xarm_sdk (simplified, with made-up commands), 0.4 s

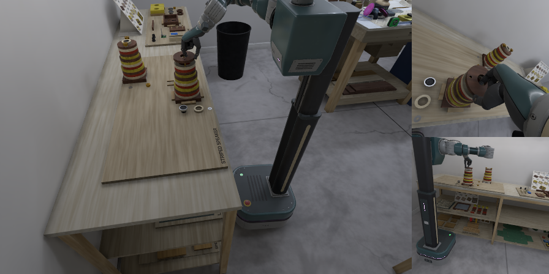R 432 -194 1101, 2 -1 -100, 96 -29 2, 15, tips 15 26 124, 15 67 125, 6 45 63, -10 43 56, -22 42 51. Base. Camera 416 816 1584, -3 -70 -71, -100 6 -1
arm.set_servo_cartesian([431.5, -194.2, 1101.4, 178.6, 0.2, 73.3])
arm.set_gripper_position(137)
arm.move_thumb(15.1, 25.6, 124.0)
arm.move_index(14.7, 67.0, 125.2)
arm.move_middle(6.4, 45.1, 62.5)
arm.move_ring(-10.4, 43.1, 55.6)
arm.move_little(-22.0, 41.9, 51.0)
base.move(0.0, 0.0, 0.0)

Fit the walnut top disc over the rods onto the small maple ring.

arm.set_servo_cartesian([431.7, -193.6, 1098.6, 178.3, 0.4, 73.3])
arm.set_gripper_position(6)
arm.move_thumb(16.0, 42.6, 119.0)
arm.move_index(17.7, 50.0, 120.2)
arm.move_middle(6.4, 44.4, 62.7)
arm.move_ring(-10.6, 43.4, 55.4)
arm.move_little(-21.3, 41.1, 51.3)
base.move(0.0, -0.2, 0.0)
